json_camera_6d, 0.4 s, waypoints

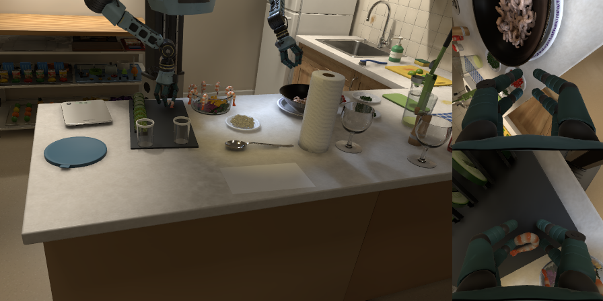R -255 -213 1666, -9 87 48, 42 -40 81, 28, tips 18 -23 130, 19 21 130, -19 27 131, -19 -27 131. L 329 -415 1878, 41 90 13, -71 23 66, 15, tips 19 16 131, 19 -15 131, -19 -16 131, -19 15 131. Base. Camera 1570, 9 -88 -47
{"right": {"position": [-0.255, -0.213, 1.666], "rotation": [-0.902, -0.278, 0.331, 0.422, -0.398, 0.814], "gripper": 0.028, "thumb": [0.018, -0.023, 0.130], "index": [0.019, 0.021, 0.130], "middle": [-0.019, 0.027, 0.131], "ring": [-0.019, -0.027, 0.131]}, "left": {"position": [0.329, -0.415, 1.878], "rotation": [-0.567, 0.365, -0.738, -0.712, 0.233, 0.663], "gripper": 0.015, "thumb": [0.019, 0.016, 0.131], "index": [0.019, -0.015, 0.131], "middle": [-0.019, -0.016, 0.131], "ring": [-0.019, 0.015, 0.131]}, "base": [0.000, 0.000, 0.000]}

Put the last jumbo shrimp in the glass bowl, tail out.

{"right": {"position": [-0.168, -0.266, 1.600], "rotation": [-0.650, -0.481, 0.588, 0.756, -0.337, 0.561], "gripper": 0.028, "thumb": [0.018, -0.023, 0.130], "index": [0.019, 0.021, 0.130], "middle": [-0.019, 0.021, 0.130], "ring": [-0.019, -0.021, 0.130]}, "left": {"position": [0.329, -0.415, 1.879], "rotation": [-0.567, 0.364, -0.738, -0.712, 0.234, 0.662], "gripper": 0.015, "thumb": [0.019, 0.016, 0.131], "index": [0.019, -0.016, 0.131], "middle": [-0.019, -0.016, 0.131], "ring": [-0.019, 0.016, 0.131]}, "base": [0.000, 0.000, 0.000]}
